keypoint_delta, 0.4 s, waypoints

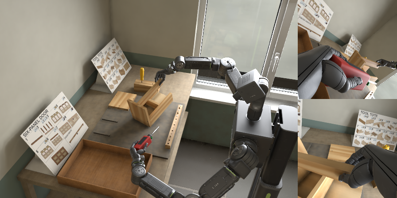R 79 1076 1670, -28 89 -36, -79 0 61, 12, tips 13 26 104, 17 50 105, 4 51 105, -10 51 102, -23 50 92. L -17 1122 1147, 56 -1 83, 83 1 -56, 33, tips 23 -16 104, 15 -64 105, 1 -60 105, -10 -56 102, -23 -59 92. Base. Camera 2134, 1 58 81, 100 -2 0

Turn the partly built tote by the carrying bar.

R439451423528521555546521542t506542472i500476488m500488495r500494498l502495498 L501499499487500509511500493t498457479i501525493m502514495r501507498l500500500 B501500500
